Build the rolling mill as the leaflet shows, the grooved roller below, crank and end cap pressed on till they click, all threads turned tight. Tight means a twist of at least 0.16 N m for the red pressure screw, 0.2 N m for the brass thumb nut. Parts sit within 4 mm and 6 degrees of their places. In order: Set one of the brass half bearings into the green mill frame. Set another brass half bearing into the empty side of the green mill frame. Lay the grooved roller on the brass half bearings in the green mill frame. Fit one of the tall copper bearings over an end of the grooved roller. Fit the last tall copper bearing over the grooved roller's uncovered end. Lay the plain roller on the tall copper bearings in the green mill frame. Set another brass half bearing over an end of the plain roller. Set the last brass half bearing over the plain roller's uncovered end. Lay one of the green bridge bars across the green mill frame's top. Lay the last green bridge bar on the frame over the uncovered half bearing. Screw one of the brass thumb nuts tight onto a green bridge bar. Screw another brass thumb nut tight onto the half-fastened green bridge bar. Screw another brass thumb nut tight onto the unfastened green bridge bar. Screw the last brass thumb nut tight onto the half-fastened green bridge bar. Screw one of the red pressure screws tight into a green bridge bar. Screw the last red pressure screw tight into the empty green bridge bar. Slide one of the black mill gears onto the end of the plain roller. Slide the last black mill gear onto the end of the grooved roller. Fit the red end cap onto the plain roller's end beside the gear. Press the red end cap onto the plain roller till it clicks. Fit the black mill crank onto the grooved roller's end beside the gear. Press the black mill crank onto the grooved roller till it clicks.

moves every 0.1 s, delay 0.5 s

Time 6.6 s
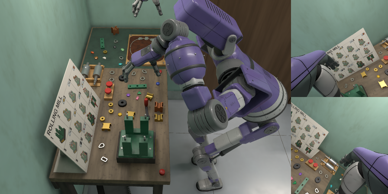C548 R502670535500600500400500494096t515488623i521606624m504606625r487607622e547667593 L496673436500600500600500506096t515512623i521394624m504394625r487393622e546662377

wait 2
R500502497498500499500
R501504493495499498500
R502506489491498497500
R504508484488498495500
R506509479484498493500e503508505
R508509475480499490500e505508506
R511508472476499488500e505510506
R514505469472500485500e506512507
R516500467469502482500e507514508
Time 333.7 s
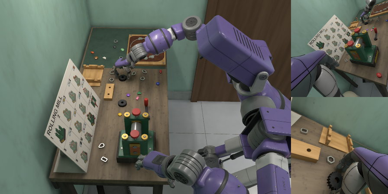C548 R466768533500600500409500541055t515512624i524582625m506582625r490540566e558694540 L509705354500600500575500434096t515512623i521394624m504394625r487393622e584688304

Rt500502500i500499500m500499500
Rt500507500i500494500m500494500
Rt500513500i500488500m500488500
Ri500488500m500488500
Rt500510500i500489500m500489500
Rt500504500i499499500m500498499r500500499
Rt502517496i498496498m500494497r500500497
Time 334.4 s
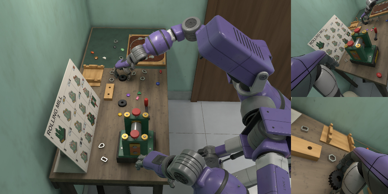C548 R466770533500600500409500541055t515512624i524582625m506582625r490540566e557695540 L509705354500600500575500434096t515512623i521394624m504394625r487393622e584688304

Rt503528491i498491497m500490495
Rt503528491i499488497m500488495r500500497
Rt502528491i499484496m500483494r500500497
hold
Rt501519495i498488498m499487496r500500497
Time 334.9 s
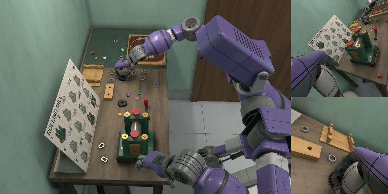C548 R466770533500600500409500541037t515519625i524571626m506572626r490540566e557695540 L509705354500600500575500434096t515512623i521394624m504394625r487393622e584688304

Ri498489498m499488497
Rr500501497
R500492500r500501497
R500481500
R499471500t502522494m500488496r500501498e504487503
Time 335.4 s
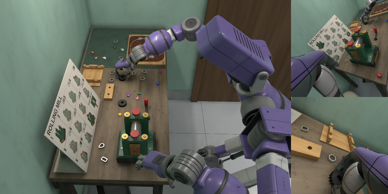C548 R466770533500600500409500541034t515523624i525572625m507573625r490541561e557695540 L509705354500600500575500434096t515512623i521394624m504394625r487393622e584688304

R500469499t501521495i499490498m500489496e505485503
R500477500t502524494i498488498m500487496r500501499
R500488500t502526492i498487497m499486495
Rt503530490i498486496m499485494
Rt503529491
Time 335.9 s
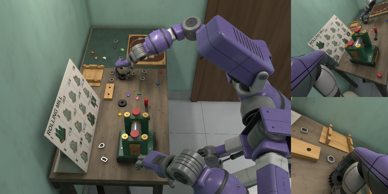C548 R466768533500600500409500541035t515522624i524572625m506572626r490541557e558694541 L509705354500600500575500434096t515512623i521394624m504394625r487393622e584688304

Rm500485495
Rt502529491 B495500500
B482500500
B466499499
B458499499
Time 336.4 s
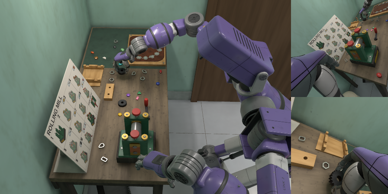C548 R466757533500600500409500541034t515522624i524571625m506572625r490543555e559689541 L509705354500600500575500434096t515512623i521394624m504394625r487393622e584688304

B462500500
B476500500
hold
hold
hold
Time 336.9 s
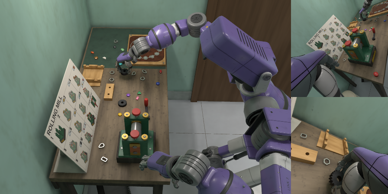C548 R472758533501600500409501541034t515522624i524571625m506572625r490543555e566689541 L515706353501600500575500434096t515512623i521394624m504394625r487393622e590688304

hold
hold
hold
hold
R501495486496498503500
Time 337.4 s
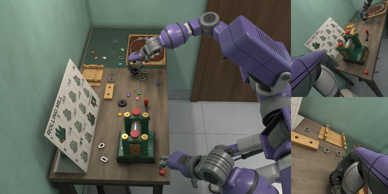C548 R484757533500600500409500541034t515522624i524571625m506572625r490543555e577689541 L527705354500600500575500434096t515512623i521394624m504394625r487393622e602688304

R503489470490495506500
R506484454482492510500
R507482443474489514500
R508482438467486516500e522507512
R507482439464485516500e515509508
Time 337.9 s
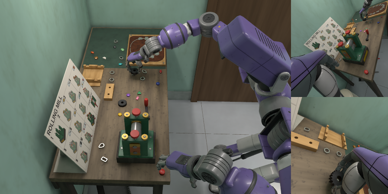C548 R484757533500600500409500541034t515522624i524571625m506572625r490543555e577689541 L526705354500600500575500434096t515512623i521394624m504394625r487393622e601688304

R506486450469488513500
R504491463476491510500
R502492469479492508500e503524500
R502494470480492507500e503536498
R503495467479492507500
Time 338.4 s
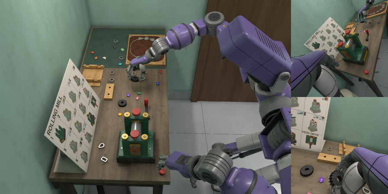C548 R486750508484592464404494527034t514522624i524571625m506572625r490543555e585692546 L526705353500600500575500434096t515512623i521394624m504394625r487393622e601688304

R502493465478492507500
R502493464477491507500
R502493459475491507500t504530491
R502493447471490507500e494575455
R502495442471490507500e493577440
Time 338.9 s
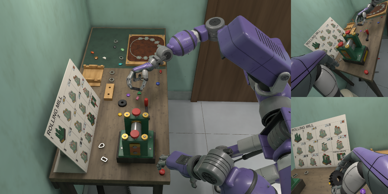C548 R488743485480563425402486514034t514522624i524571625m506572625r490543555e588702547 L526705353500600500575500434096t515512623i521394624m504394625r487393622e601688304

R502501450477492505500e495560442
R501503464485495503500
R500502481
hold
R500499500
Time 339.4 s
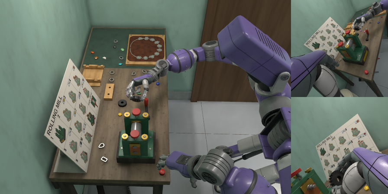C548 R489738463489524403403478506034t514522624i524571625m506572625r490543555e586732535 L526705354500600500575500434096t515512623i521394624m504394625r487393622e601688304

hold
hold
hold
R500500499
R501500497501501500500
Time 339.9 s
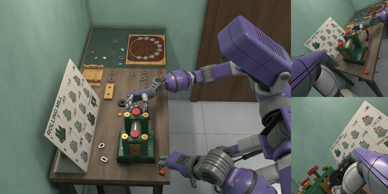C548 R490738447497500400403474503034t514522624i524571625m506572625r490543555e585749517 L526705354500600500575500434096t515512623i521394624m504394625r487393622e601688304

R501500495
R500500494
R500499493t505530490
R500499494
R500499494
R500500494
R500500494
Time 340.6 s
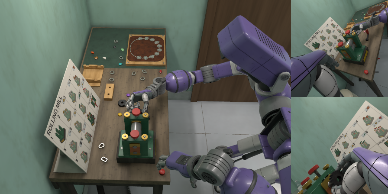C548 R490738446496501400403474504034t514522624i524571625m506572625r490543555e585749517 L526705353500600500575500434096t515512623i521394624m504394625r487393622e601688304

R500500494
R500499494
R500500493
R500500494
R500500494
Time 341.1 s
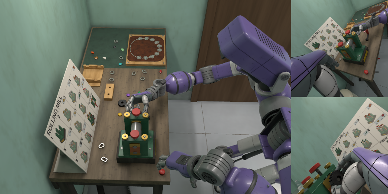C548 R490738443496501400403474504034t515522624i524571625m506572625r490543555e584750516 L526705353500600500575500434096t515512623i521394624m504394625r487393622e601688304

R499499495
R499500495
hold
hold
R500500498t502527492i499487497m500487496
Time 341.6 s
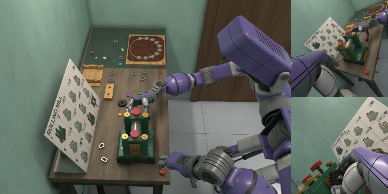C548 R490738440496501400403474504034t516522624i524571625m506572625r490543555e583750515 L526705353500600500575500434096t515512623i521394624m504394625r487393622e601688304

Rt501512497i499494499m500494498
Rt500499500i500501500m499500500
Rm500501500
Rt501499500i500502500m500502500
Rt500499500i500502500m500502500
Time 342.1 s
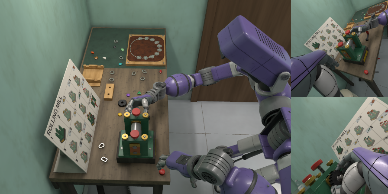C548 R490738438496501400403474504034t516522624i524571625m506572625r490543555e583750514 L526705354500600500575500434096t515512623i521394624m504394625r487393622e601688304

Rt500497500i500504500m500504500
Rt500490500i500509500m500509500r500498505
Rt500492500m501507500r500497506
Rt500495500r500498507
Rr500500506
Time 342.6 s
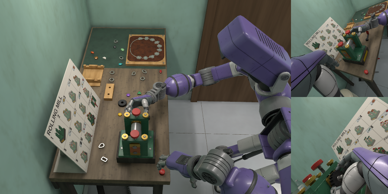C548 R490738438496501400403474504039t516519624i524573625m506574625r490543555e583750514 L526705353500600500575500434096t515512623i521394624m504394625r487393622e601688304

hold
hold
R500500510501500500500r500500501
R500500523503500500500
R496501535512501498500t500501500
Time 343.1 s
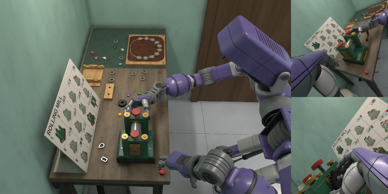C548 R490738438496501400403474504056t515511624i524582625m506582625r490540562e583750514 L526705353500600500575500434096t515512623i521394624m504394625r487393622e601688304

R491504541524503496500e493449549
R485506544534504495500
R482509543539505494500e482424540
R481511537540505493500e481433522
R481512533541506493500e479443508
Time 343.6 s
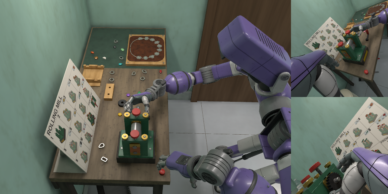C548 R490739444495505400403475503056t515511624i524582625m506582625r490540566e583749516 L526705353500600500575500434096t515512623i521394624m504394625r487393622e601688304

R480515531541506493500
R478517530542506493500
R477521527540506493500
R477525525539505494500
R482528520533504495500e474493472
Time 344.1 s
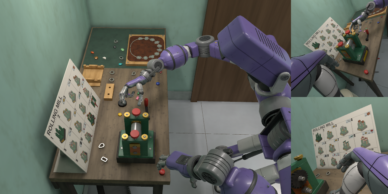C548 R482745465493562422401485497056t515511624i524582625m506582625r490540566e577718536 L526705353500600500575500434096t515512623i521394624m504394625r487393622e601689304

R487529513525503496500e480498475
R493522506516502498500
hold
hold
hold
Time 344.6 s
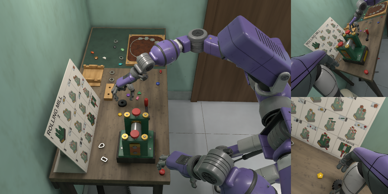C548 R471758482497598481400498501056t515511624i524582625m506582625r490540566e564704529 L526705353500600500575500434096t515512623i521394624m504394625r487393622e601688304

hold
hold
R500501499
hold
R500501499
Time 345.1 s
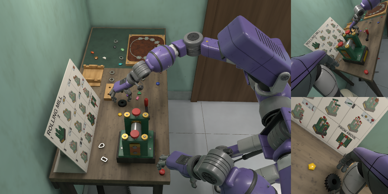C548 R468764486500600500400500504056t515511624i524582625m506582625r490540566e558704521 L526705353500600500575500434096t515512623i521394624m504394625r487393622e601688304

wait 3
R500502500
R500504501500499500500
R500505501
R500506501
R500506500
R500506500
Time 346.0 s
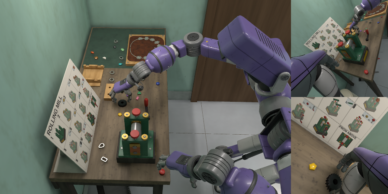C548 R468765485500600500400500504056t515511624i524582625m506582625r490540566e558704521 L526705353500600500575500434096t515512623i521394624m504394625r487393622e601688304

R500506500
R500507500
R500506500
hold
hold
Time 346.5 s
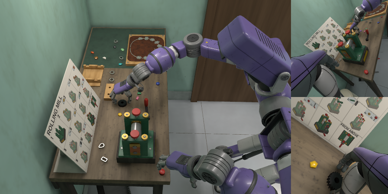C548 R468767485500600500400500503056t515511624i524582625m506582625r490540566e558705521 L526705353500600500575500434096t515512623i521394624m504394625r487393622e601688304

Rt500501500i500499500m500499500
Rt500507500i500493500m500493500
Rt500512500i500488500m500488500
Rt500512500i500488500m500488500
Rt500510500i500490500
Rt500501500i499500500m500499500
Rt501513497i499495498m500494497r500500498
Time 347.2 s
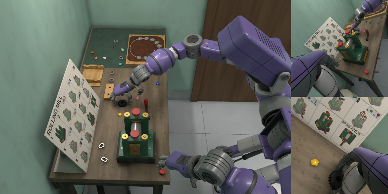C548 R468770486500600500400500503055t515511624i524582625m506582625r490540566e558706521 L526705353500600500575500434096t515512623i521394624m504394625r487393622e601688304

Rt502524493i498490497m499489495r500500497
Rt502529491i498486497m499486495
Rr500500497
Rt502529491i499484496m500485495r500500497
hold
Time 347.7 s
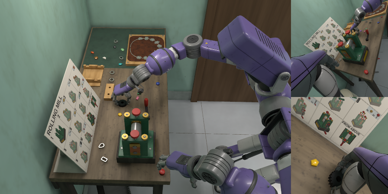C548 R468770485500600500400500503037t515519625i524571626m507572626r490540566e558706521 L526705353500600500575500434096t515512623i521394624m504394625r487393622e601688304

Rr500500497
hold
hold
Rr500501498
hold
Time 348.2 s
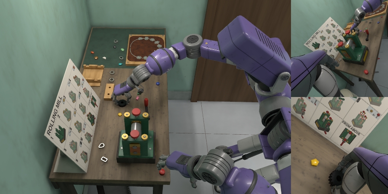C548 R468770486500600500400500503034t516522624i524571625m506571625r490541561e558706521 L526705353500600500575500434096t515512623i521394624m504394625r487393622e601688304

hold
R501488500496500500500r500501499
R503476498491500500500
R508469492481500500500
R514471485472500500500e519498523
R518475480465500501500e523505525
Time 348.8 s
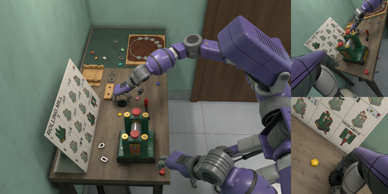C548 R468770486500600500400500503034t515522624i525571625m506571625r490541557e558706521 L526705353500600500575500434096t515512623i521394624m504394625r487393622e601688304

R519479477462500501500e525513522
R520485475459500501500e525521518
R519488474459500501500
R520492473458501501500
R519494471460501501500
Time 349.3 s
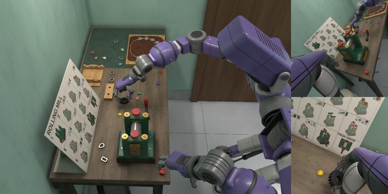C548 R472758480500595470400500503034t515522624i525571625m506571625r490542556e563705527 L526705353500600500575500434096t515512623i521394624m504394625r487393622e601688304

R519499467460500501500
R517501465463500501500
R514507467469501501500
R509509473478501501500
R505508482487500500500
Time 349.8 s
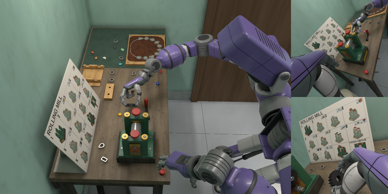C548 R481750466498559419400500503034t515522624i525571625m506571625r490542556e575716535 L526705353500600500575500434096t515512623i521394624m504394625r487393622e601688304

hold
hold
hold
R502505497495500501500
R502506496491501501500
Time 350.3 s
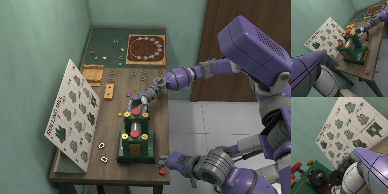C548 R489748448496503400400500504034t515522624i525571625m506571625r490542556e584744523 L526705353500600500575500434096t515512623i521394624m504394625r487393622e601688304

R503508494488503501500
R500501500501500500500
R499502499502498500500
hold
hold
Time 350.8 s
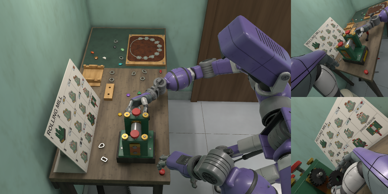C548 R489749448496504400400501504034t515522624i525571625m506571625r490542556e584744523 L526705353500600500575500434096t515512623i521394624m504394625r487393622e601688304

R500497500496501502500
hold
hold
R500500502
R500500505
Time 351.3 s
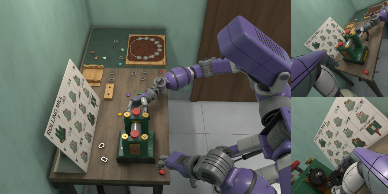C548 R489750448497507400400502504034t515522624i525571625m506571625r490542556e583743524 L526705354500600500575500434096t515512623i521394624m504394625r487393622e601688304

hold
hold
hold
R501501500497500500500
R502503499494502501500
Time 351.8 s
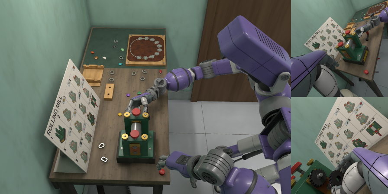C548 R489749448495503400400501505034t515522624i525571625m506571625r490542556e584745522 L526705353500600500575500434096t515512623i521394624m504394625r487393622e601688304

R503506497492503501500
R499502502501499500500
R497496503
hold
hold
hold
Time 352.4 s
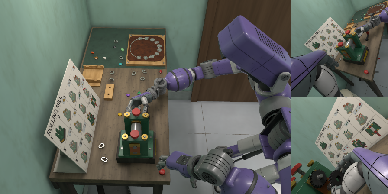C548 R489748449495502400400501505034t515522624i525571625m506571625r490542556e585746522 L526705353500600500575500434096t515512623i521394624m504394625r487393622e601688304

hold
R500500503501499500500
R500500505
hold
hold
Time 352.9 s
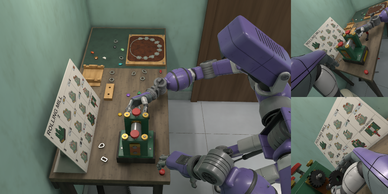C548 R489749449495502400400501505034t515522624i525571625m506571625r490542556e585745522 L526705353500600500575500434096t515512623i521394624m504394625r487393622e601688304

hold
hold
R502502499497503500500
R504504497493505500500
R504504495492505500500
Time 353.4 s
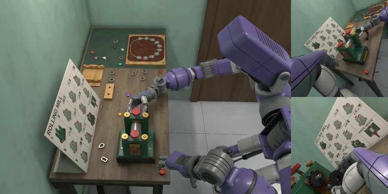C548 R489749450496503400400501504034t515522624i525571625m506571625r490542556e585745523 L526705353500600500575500434096t515512623i521394624m504394625r487393622e601688304

R502501494
R500500494
R500500494499501500500
R500500494
R500500494
R500500494
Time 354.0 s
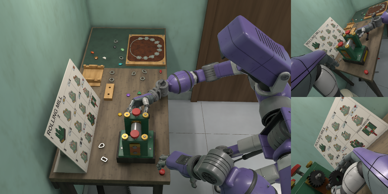C548 R490750450491497400400501509034t515522624i525571625m506571625r490542556e588749520 L526705354500600500575500434096t515512623i521394624m504394625r487393622e601688304

R500500494
R500500494
R500499494
R500500494
R500500494
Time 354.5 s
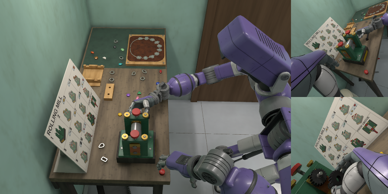C548 R490750446489494401401501511034t515522624i525571625m506571625r490542556e588751518 L526705353500600500575500434096t515512623i521394624m504394625r487393622e601688304

R500500494
R500500494
R500500494
R500500494
R500500494
